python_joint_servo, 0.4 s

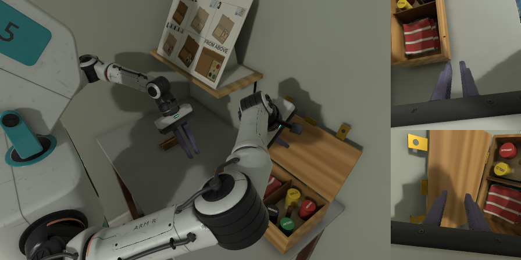R joints 121 31 -121 81 -95 53 144, 698 -203 274, 67 1 -75, -75 0 -67, 40. L joints 99 36 -97 103 101 -58 -27, 483 20 165, 13 -47 -87, -99 -1 -15, 18. Torso joints 321. Base. Camera 143 -538 818, 41 65 -64, 82 -58 -5
right.servo_j([2.115, 0.547, -2.105, 1.422, -1.649, 0.921, 2.510])
right.gripper.move(0.040)
left.servo_j([1.729, 0.629, -1.688, 1.793, 1.771, -1.014, -0.470])
left.gripper.move(0.018)
torso.move(0.321)
base.move(0.000, 0.000, 0.000)

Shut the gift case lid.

right.servo_j([2.110, 0.538, -2.099, 1.398, -1.639, 0.924, 2.493])
left.servo_j([1.729, 0.628, -1.688, 1.791, 1.773, -1.017, -0.473])
